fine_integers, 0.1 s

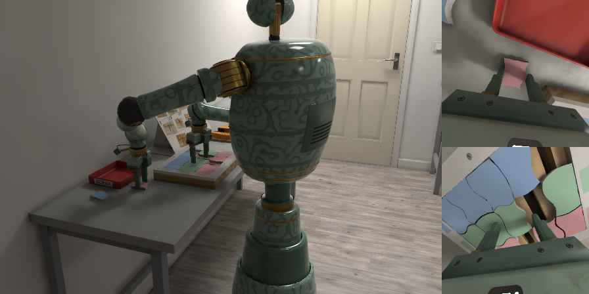R 381 37 63, 1 -1 -100, 4 -100 1, 68. L 439 308 21, 0 -1 -100, 41 -91 1, 46. Base. Camera -836 1225 708, 64 -69 -33, -74 -67 -1
38124,3707,6253,31290,569,227,6794,43899,30762,2065,30617,6523,-41,4598,0,0,0

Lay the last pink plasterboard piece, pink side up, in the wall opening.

38157,3623,7111,31299,560,244,6794,43839,30785,3015,30616,6523,-48,3614,6,-4,4
